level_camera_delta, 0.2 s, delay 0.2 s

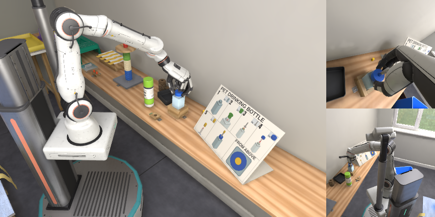R 89 689 1062, 0 100 0, 98 0 -19, 35, tips 21 37 176, 34 96 178, 8 92 177, -14 61 80, -31 60 72. Base. Camera 838, 0 60 80, 100 0 0

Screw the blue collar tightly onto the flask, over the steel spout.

R500501502500544500486t504533489i497484496m500482493r500500500l501500500 B500500500
